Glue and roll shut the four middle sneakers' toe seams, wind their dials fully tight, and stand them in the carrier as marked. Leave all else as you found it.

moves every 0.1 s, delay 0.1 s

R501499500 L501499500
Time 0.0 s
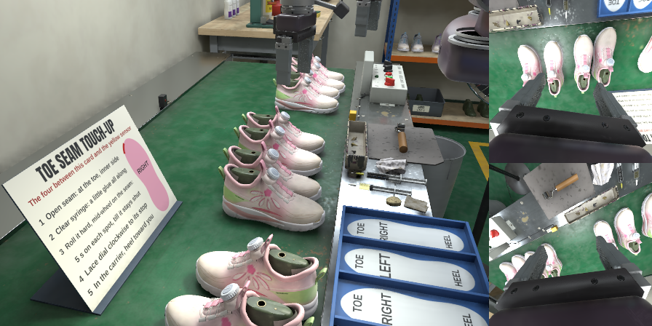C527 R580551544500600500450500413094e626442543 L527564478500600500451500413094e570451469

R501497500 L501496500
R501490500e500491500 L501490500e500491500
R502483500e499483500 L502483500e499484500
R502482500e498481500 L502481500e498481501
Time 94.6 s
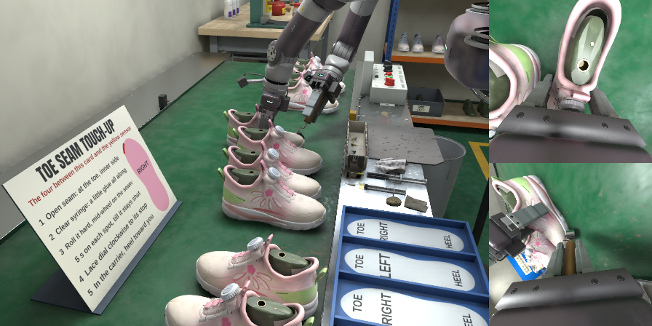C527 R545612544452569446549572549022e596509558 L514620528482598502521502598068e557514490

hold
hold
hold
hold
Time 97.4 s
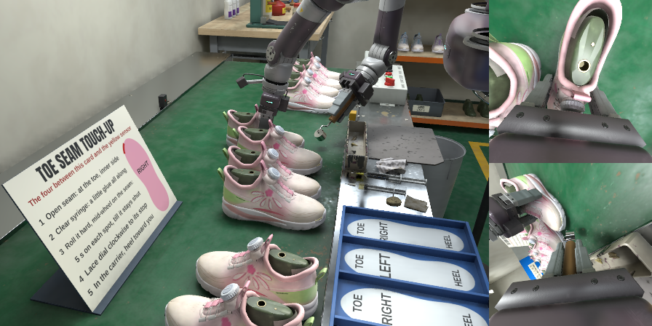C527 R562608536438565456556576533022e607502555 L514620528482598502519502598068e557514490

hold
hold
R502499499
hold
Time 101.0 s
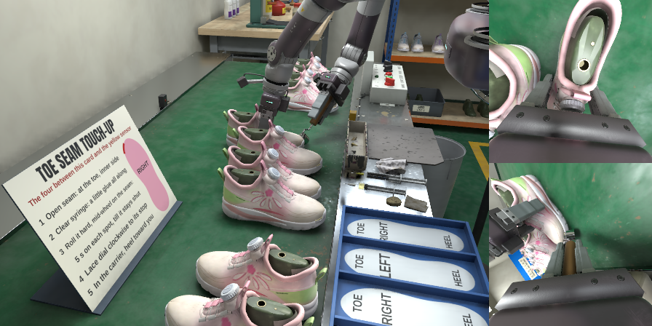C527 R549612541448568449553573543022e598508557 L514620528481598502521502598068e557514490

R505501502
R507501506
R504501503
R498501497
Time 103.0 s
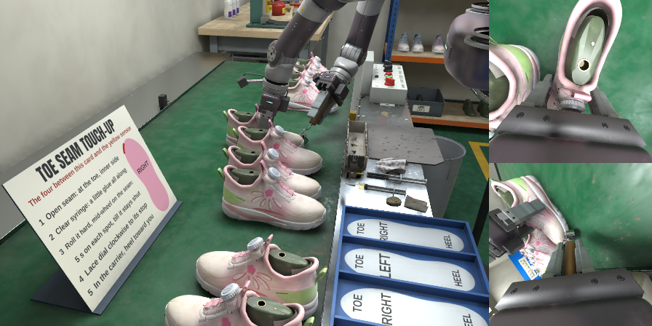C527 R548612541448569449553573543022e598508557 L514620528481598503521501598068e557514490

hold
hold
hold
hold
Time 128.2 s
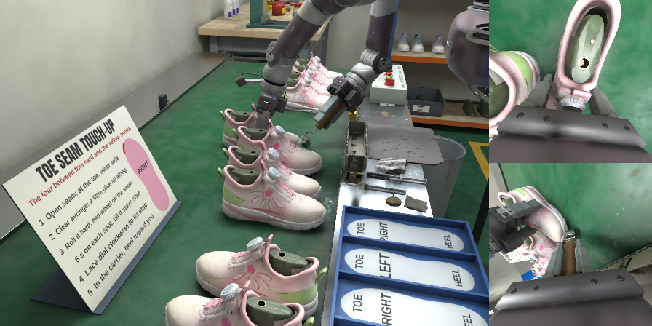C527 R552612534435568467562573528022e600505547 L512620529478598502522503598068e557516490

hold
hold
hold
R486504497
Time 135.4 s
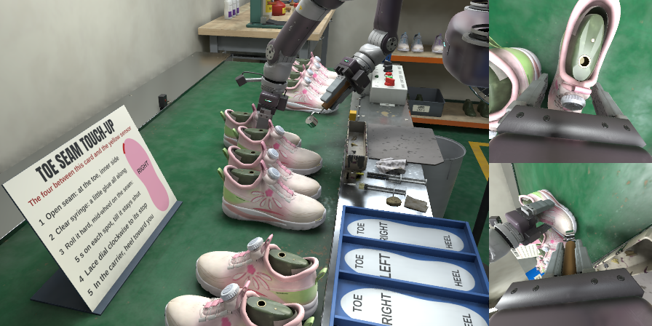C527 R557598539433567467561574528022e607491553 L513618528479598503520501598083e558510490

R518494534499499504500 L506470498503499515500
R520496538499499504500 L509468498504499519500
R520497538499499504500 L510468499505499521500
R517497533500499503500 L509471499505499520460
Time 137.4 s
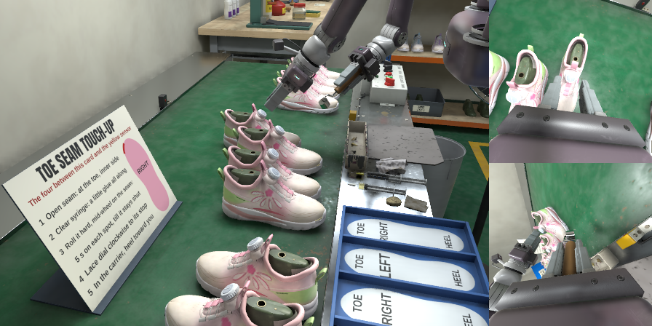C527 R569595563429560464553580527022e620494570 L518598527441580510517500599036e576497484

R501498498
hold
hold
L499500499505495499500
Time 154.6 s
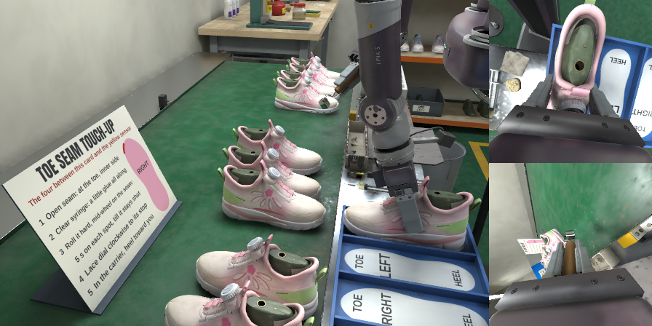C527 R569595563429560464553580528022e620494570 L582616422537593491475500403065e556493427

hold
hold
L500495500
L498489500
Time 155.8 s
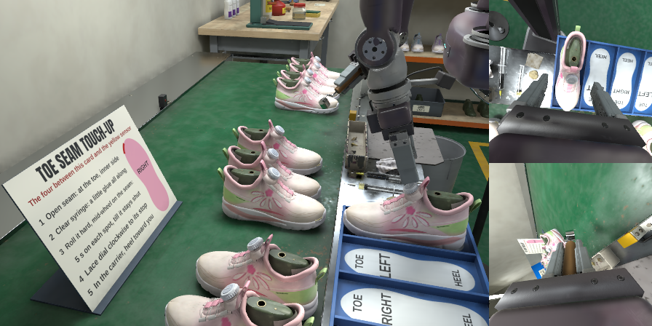C527 R569595563429560464553580528022e620494570 L575587426534593487464500407082e561462435

L472495532502542501500
L470500536503546502500
L469501538504548502500
L469502539504548501500
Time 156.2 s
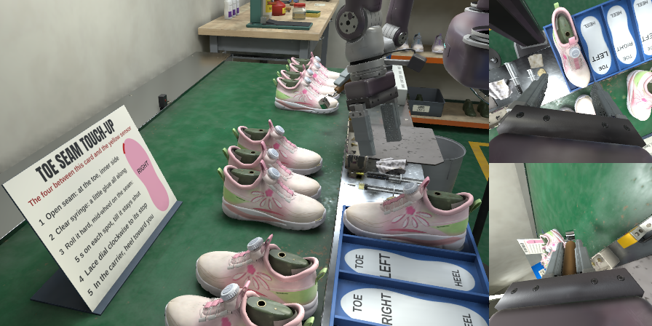C527 R569595563429560464553580527022e620494570 L563585440519594472417500444082e564462453

L469502539504548501500
L469502540504548501500
L469501540504548500500
L469501541504548499500
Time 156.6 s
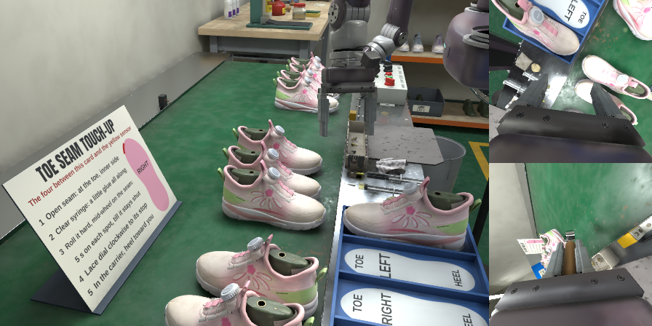C527 R569595563429560464553580527022e620493570 L550586457498596471401501510082e566463463

L469501542504548499500
L470501542503548499500
L471501542503548499500
L472502542503548498500
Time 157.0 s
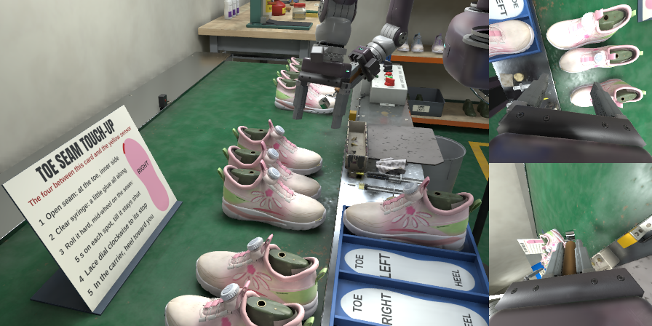C527 R569595563429560464553580527022e620493570 L537587474484597482430502572082e564465469

L472502542502548497500
L473501541502547497500
L477503537502542497500
L482507529501533498500
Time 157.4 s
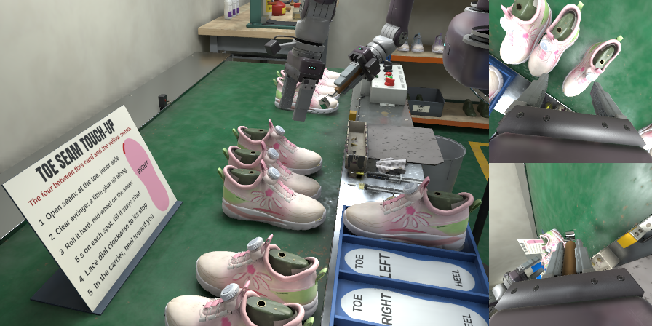C527 R569595563429560464553580527022e620493570 L526588492482598497491501600082e557467475

L488509518501522499500
L494508508501511500500
L498505502501504500500
hold
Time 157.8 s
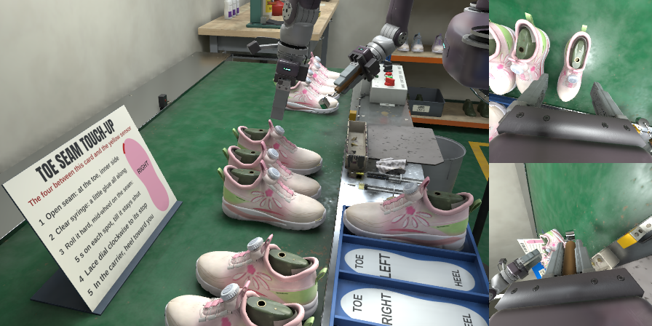C527 R569595563429560464553580527022e620493570 L521591499483599502518501598082e554471477

hold
hold
hold
hold
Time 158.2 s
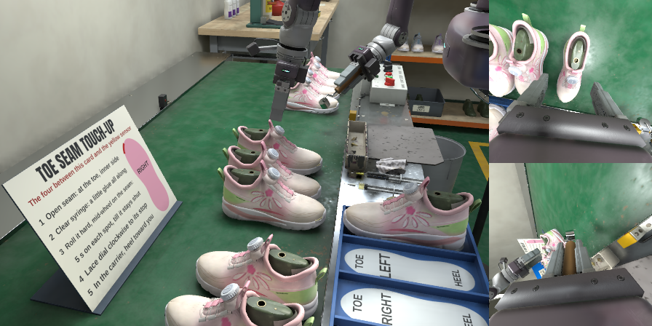C527 R569595563429560464553580527022e620493570 L521591499484599503518500598082e554471477

L500499498
hold
hold
hold
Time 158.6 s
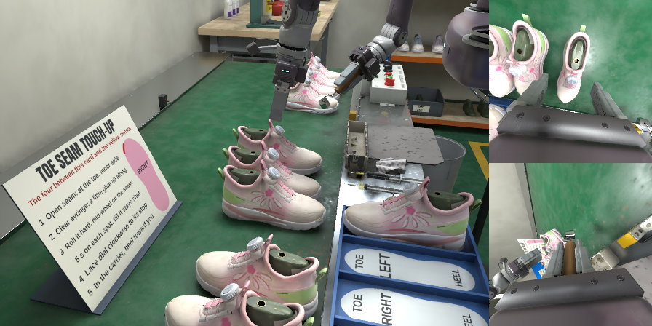C527 R569595563429560464553580527022e620493570 L521591498484599503518500598082e554471477

L502506500
L503515501
L504526502
L504534503
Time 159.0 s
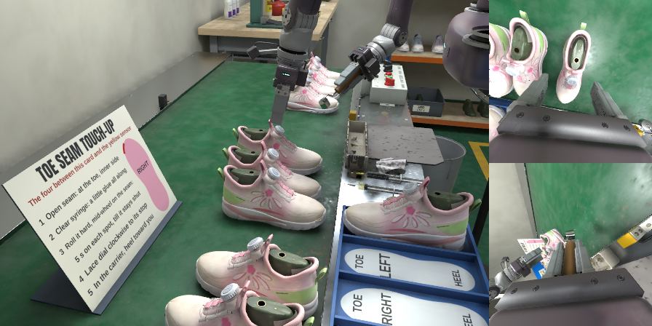C527 R569595563429560464553580527022e620493570 L522596499484599503518500598082e553477479

L503539502501501501500
L502540501
L502534500
L501527500
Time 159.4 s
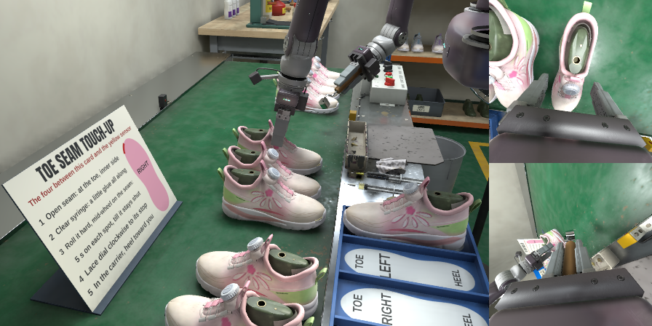C527 R569595563429560464553580527022e620493570 L523613500484599503519500598082e551491482

L500517499
L500509499500500501460
L500503499500500501460
L500500499500500500460
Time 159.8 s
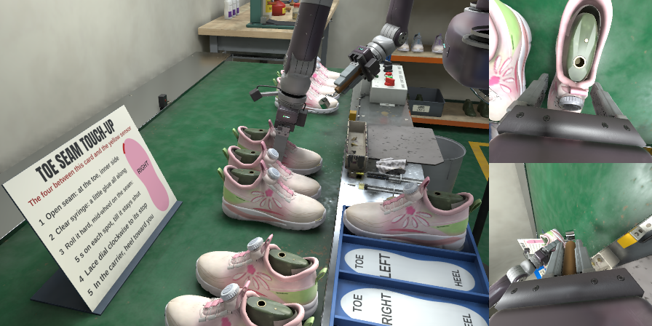C527 R569595563429560464553580527022e620493570 L523619500483599503519500598069e551497482

L500499499500500500490
L500499499501499500490
L499499500501499500490
L497498502500497500500
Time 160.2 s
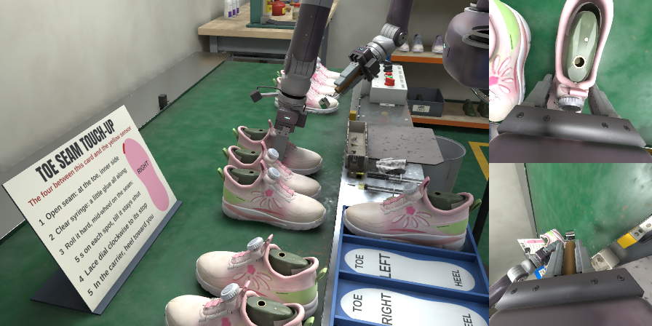C527 R569595563429560464553580527022e620493570 L523619500484599503519500598068e551497482

L493498506500493501500
R500499498 L489498510501487501500
R499499492500501500500 L488498511501479500500
R497499484501502499500 L488498511501473500500
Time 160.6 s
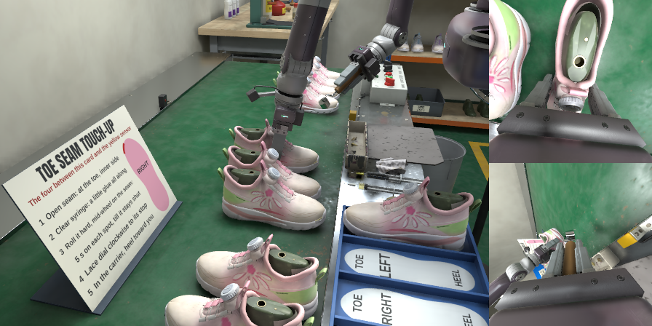C527 R569595563429560464553580527022e620493569 L520620503483599500504500600068e550499485

R494499471501505498500 L492498507501469500500
R492499460501506498500 L495498504501467501500
R491499453502507498500 L497497502500466501500
R490499451502508498500 L498498502500466500500
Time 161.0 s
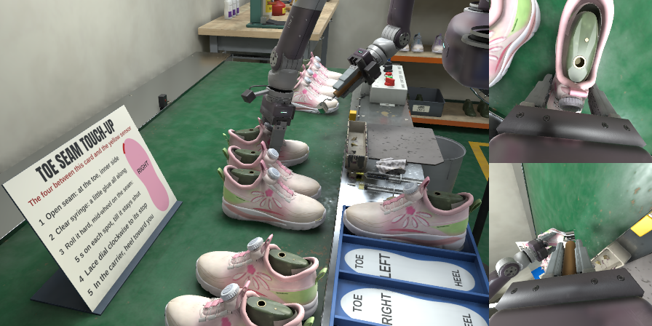C527 R566596550428563471558578525022e614490558 L516620507485599493458500591068e551503486

R491500451502508498500 L498499502501471500500
R492502453502508498500 L499501501500477500500
R493507462501506498500 L499503501500486501500
R493513472501504498500e470511476 L500506500500493501500
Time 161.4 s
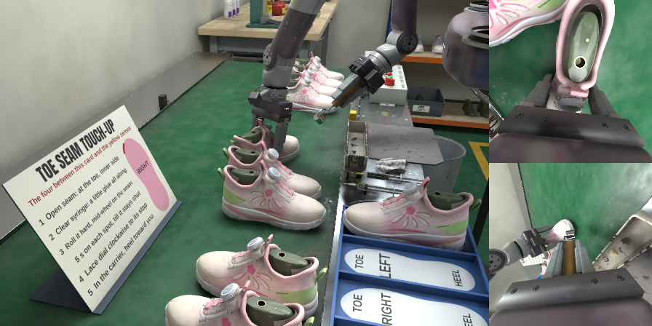C527 R562597531427566482563575520022e606490539 L515620508489599487427501568068e551506487

R493519484e468520489 L500509500501497500500
R494524493500501500500 L500510500
R495520498 L500511500
R497513500
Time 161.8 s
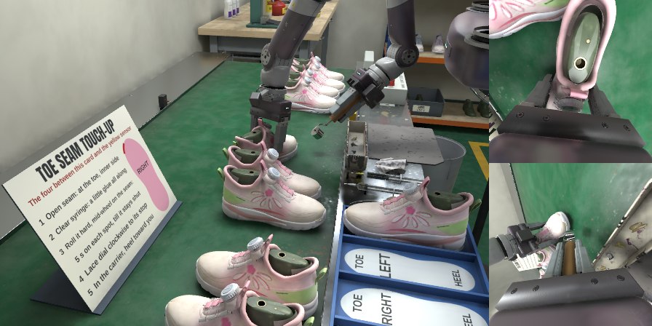C527 R559605524428567484565574518022e597499536 L515620507490599487425501566068e551507487

R499507501
hold
hold
R499499500
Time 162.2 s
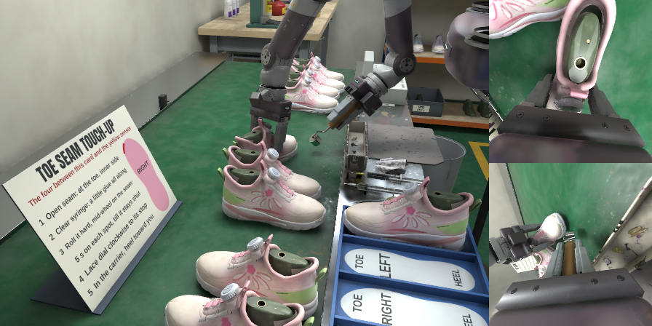C527 R559608524428567484565574518022e597501536 L515620507490599487425501566068e551507487

hold
R496502502500501500500
R491506504500503500500
R487509505500504500500
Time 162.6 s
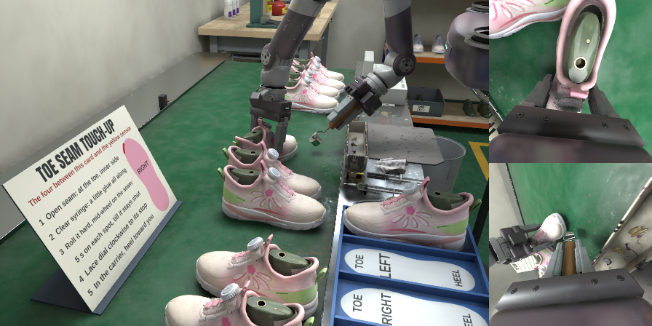C527 R558609525427567485565574518022e596502535 L515620507490599487424501566068e551507487

R485510504500504500500
R485507502500503500500
R486503500
R487501499
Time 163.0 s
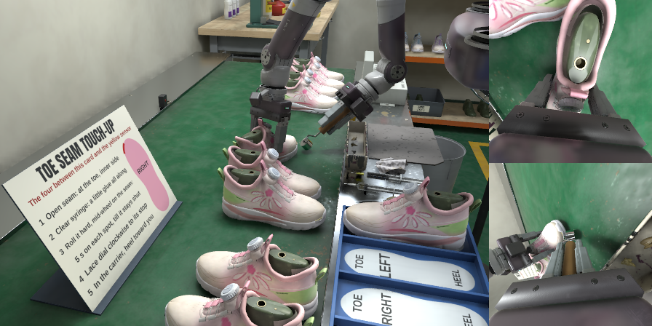C527 R552612526427567488566574514022e594505533 L515620507490599487424501565068e551507487

R487501499
R485502499500500501500
R484502500
R484502501
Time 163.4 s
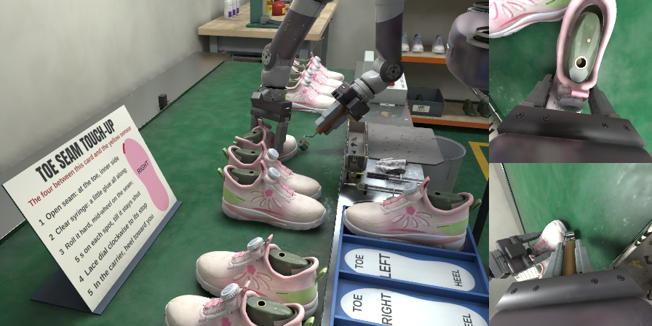C527 R551612525428568488567573514022e593504532 L515620507489598486424501565068e551508487

hold
hold
hold
R484503501
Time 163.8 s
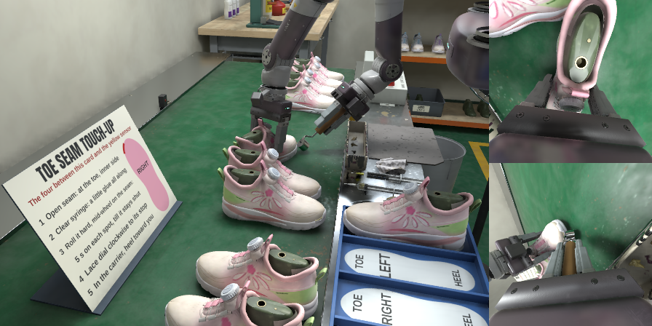C527 R551612525428569488567573515022e593504532 L515620507489598486423501564068e551508487

R482503501
R481503501
hold
R480503500
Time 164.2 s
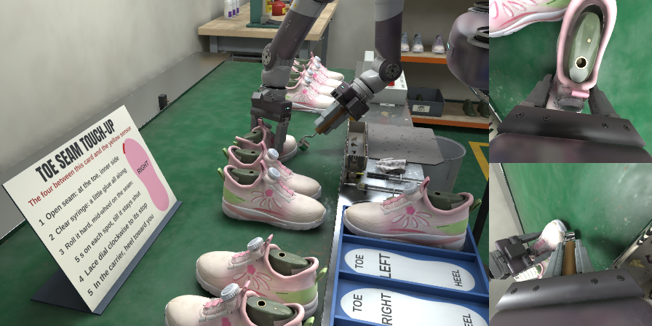C527 R551612525429569488568572514022e593503532 L515620507489598486423501564068e551508487

hold
R480503501
R480503501
hold
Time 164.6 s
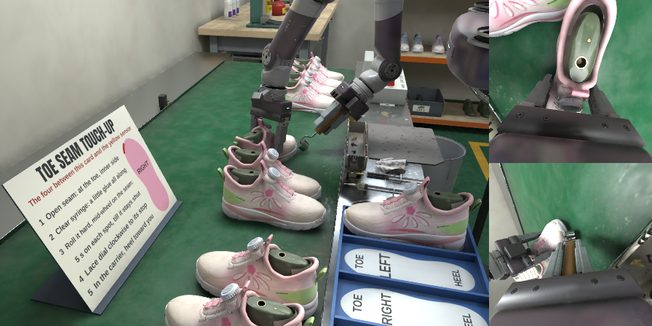C527 R551612525429569488568572515022e593503532 L515620507489598486423501564068e551508487

R479503501
hold
hold
hold
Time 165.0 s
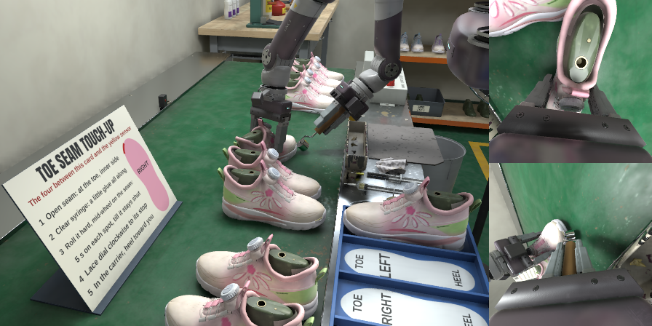C527 R550612525429570488568572515022e593503532 L515620507489598486423500563068e551509487

hold
hold
hold
hold
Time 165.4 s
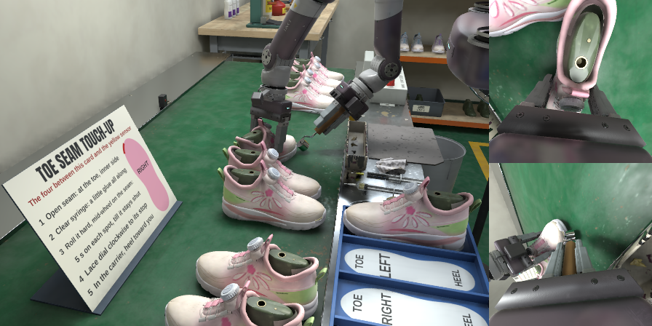C527 R550612525429570488568572515022e593503532 L515620507489598486423500563068e551509487

R479503501
hold
hold
hold
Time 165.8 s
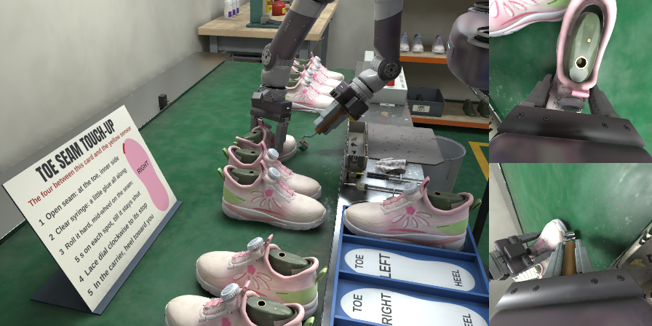C527 R550612525430570488568571515022e593503532 L515620507489598486423500563068e551509487

hold
hold
hold
R479503501
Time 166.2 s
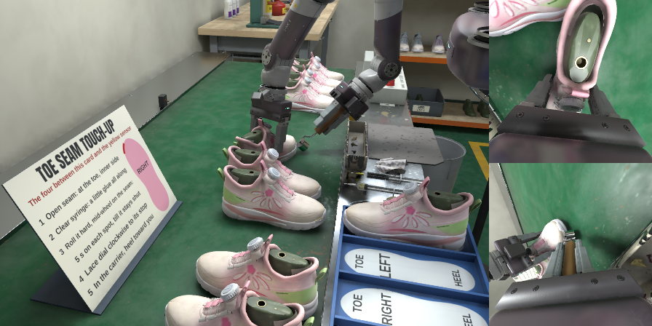C527 R550612525430570488568571515022e593503532 L515620507489598486423500563068e551509487

hold
hold
hold
hold
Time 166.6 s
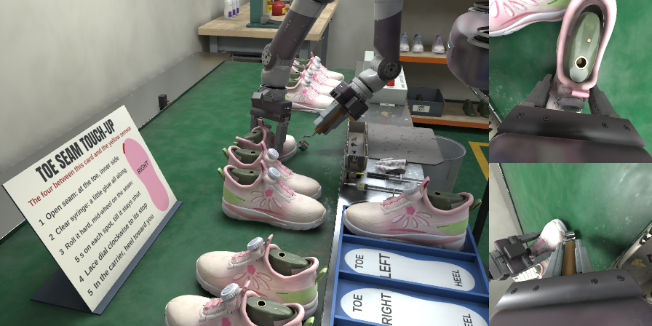C527 R550612524430570488568571515022e593503532 L515620507489598486422500563068e551509487

R478503501
R479503501
hold
hold
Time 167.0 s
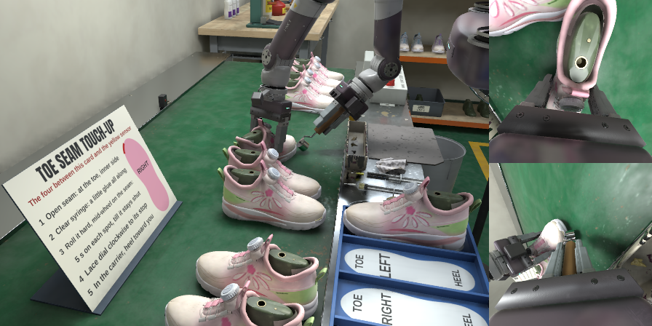C527 R550612524430570488568571515022e593503532 L515620507489598486422500563068e551509487

hold
hold
hold
R478503501
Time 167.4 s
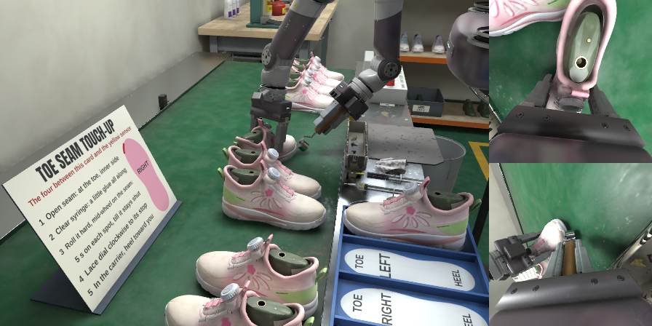C527 R550612524430570488568571515022e593503532 L515620507489598486422500563068e551509487

R479503501
hold
hold
hold
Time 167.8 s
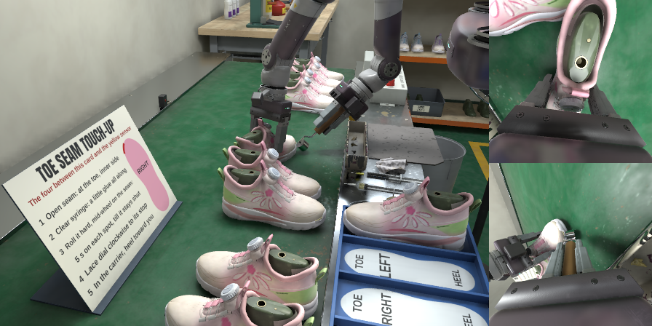C527 R550612524430570488568571515022e593503532 L515620507489598486422500563068e551509487

hold
hold
hold
R478503501
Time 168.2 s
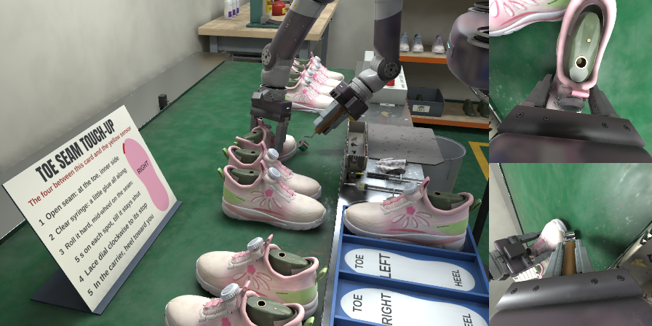C527 R550612524430570488568571515022e593503532 L515620507489598486422500563068e551509487

hold
R479503501
hold
hold
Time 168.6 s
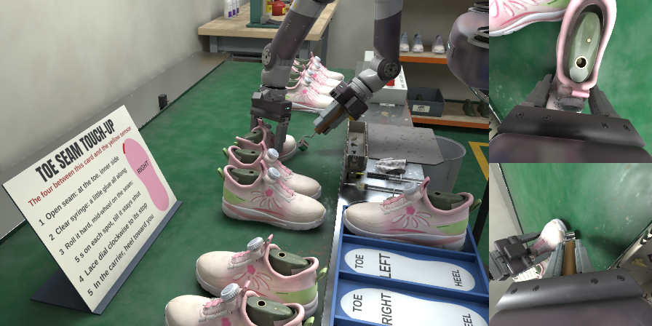C527 R550612524430570488569571515022e593503532 L515620507489598486422500563068e551509487

hold
hold
hold
hold
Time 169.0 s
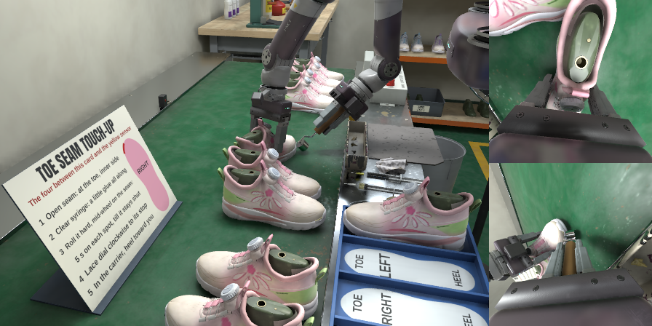C527 R550612524430570488569571515022e593503532 L515620507489598486422500563068e551509487

R478503501
hold
R479503501
hold
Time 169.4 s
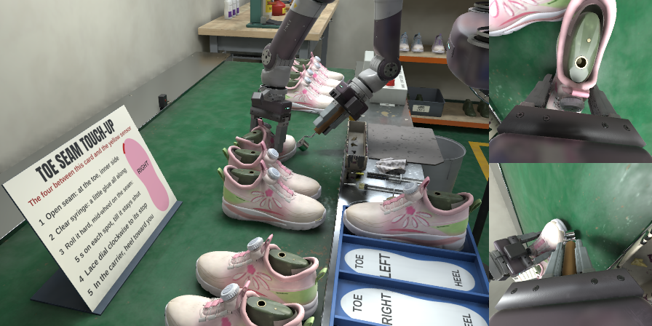C527 R550612524430570488569571515022e593503532 L515620507489598486422500563068e551509487

hold
hold
hold
hold
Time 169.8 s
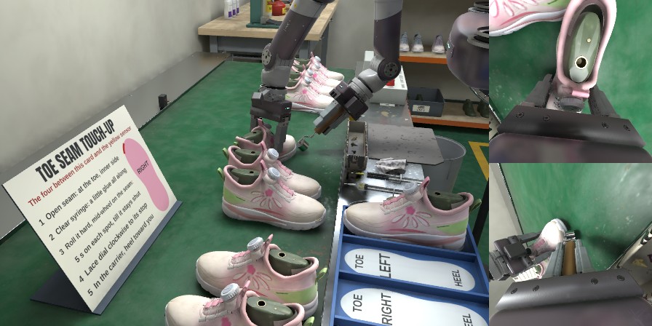C527 R550612524430570488569571515022e593503532 L515620507489598486422500563068e551509487

R483502503
R488501505
R495500508501500505500
R501498510501498504500 L501510501500503500500
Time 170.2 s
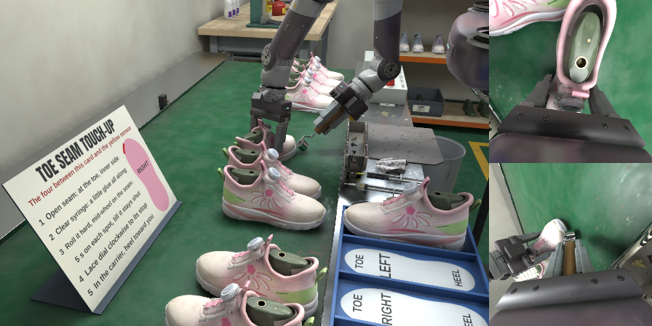C527 R550612525429569487568572515022e593503533 L515620507490599487422500563068e551508487

R502498510501494503500
R502501510500490502500
R499502510501489501500
R497502509501490500500
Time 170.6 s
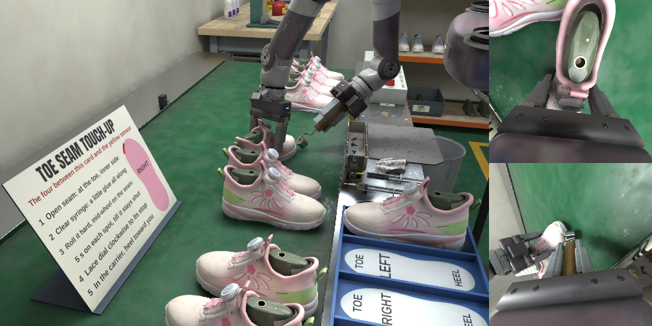C527 R551612529428567481563574523022e595505541 L515620507490599486423501564068e551508487

R493501505501493500500
R491501500
R489501497500499500500
R484501496
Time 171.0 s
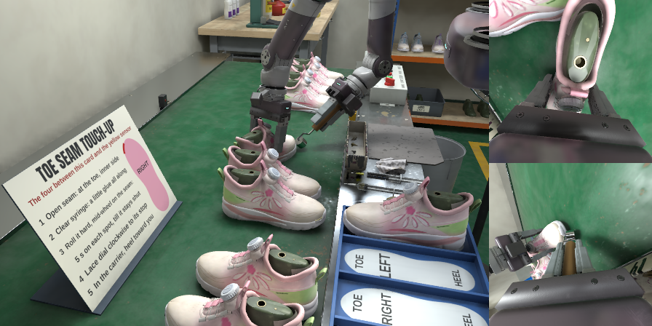C527 R549612531431568476562573529022e595504543 L515620507490598486423501564068e551508487

R482502496
R480502496
hold
hold
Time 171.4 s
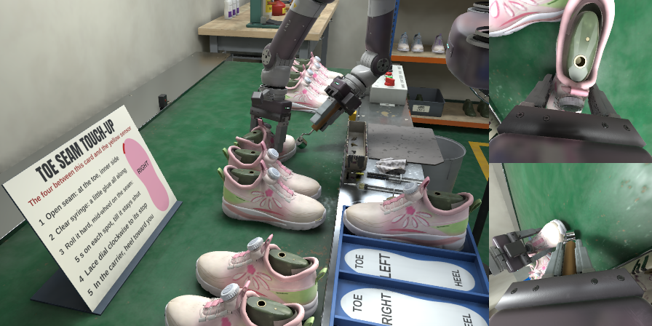C527 R549612530433570475564571529022e594503542 L515620507489598485422501563068e551509487

hold
hold
hold
hold
